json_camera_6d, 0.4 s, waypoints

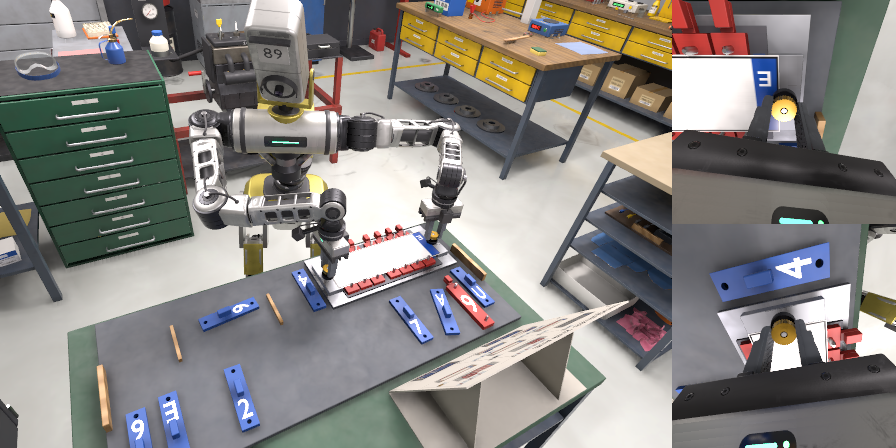R -20 116 1105, -7 77 63, -47 -58 66, 28. L 291 31 1246, -7 77 63, 97 -11 23, 28. Base. Camera 860, 7 -77 -63
{"right": {"position": [-0.020, 0.116, 1.105], "rotation": [-0.878, 0.255, -0.405, -0.474, -0.580, 0.662], "gripper": 0.028}, "left": {"position": [0.291, 0.031, 1.246], "rotation": [-0.249, -0.628, 0.737, 0.966, -0.108, 0.234], "gripper": 0.028}, "base": [0.000, 0.000, 0.000]}

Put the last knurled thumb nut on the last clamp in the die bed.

{"right": {"position": [-0.020, 0.117, 1.106], "rotation": [-0.958, 0.127, -0.257, -0.279, -0.621, 0.733], "gripper": 0.000}, "left": {"position": [0.290, 0.031, 1.246], "rotation": [-0.053, -0.636, 0.770, 0.996, 0.023, 0.088], "gripper": 0.000}, "base": [0.000, 0.000, 0.000]}
